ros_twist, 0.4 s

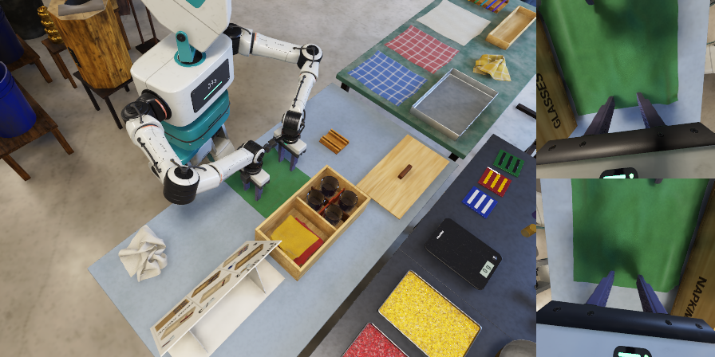R 375 -104 30, 0 -1 -100, 97 -23 0, 52. L 418 88 29, 0 0 -100, -97 23 0, 52. Base. Camera 758 -686 1211, -26 48 -84, 85 53 4

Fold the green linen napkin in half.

right_twist: {linear: {x: 0.002, y: 0.000, z: -0.020}, angular: {x: 0.00, y: 0.00, z: 0.00}}
right_gripper: {position: 0.052}
left_twist: {linear: {x: 0.001, y: -0.003, z: -0.020}, angular: {x: 0.00, y: 0.00, z: 0.00}}
left_gripper: {position: 0.052}
cmd_vel: {linear: {x: 0.000, y: 0.000}, angular: {z: 0.000}}
